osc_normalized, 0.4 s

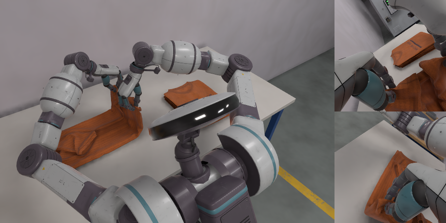R 646 -91 987, 0 -20 -98, -2 98 -20, 1, tips 22 49 152, 31 70 154, 5 71 154. L 811 -86 985, 1 -21 -98, -2 98 -21, 0, tips 22 -50 151, 30 -71 154, 6 -70 154. Base. Camera -195 379 1792, 59 -47 -66, -59 -80 4

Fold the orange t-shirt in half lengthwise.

[-0.003, 0.274, 0.245, -0.092, -0.007, -0.002, 1.00, 0.000, 0.000, 0.000, 0.000, 0.000, 0.000, 0.000, 0.000, 0.000, -0.005, 0.271, 0.237, -0.100, -0.005, -0.005, 1.00, 0.000, 0.000, 0.000, 0.000, 0.000, 0.000, 0.000, 0.000, 0.000, 0.000, 0.000, 0.000]
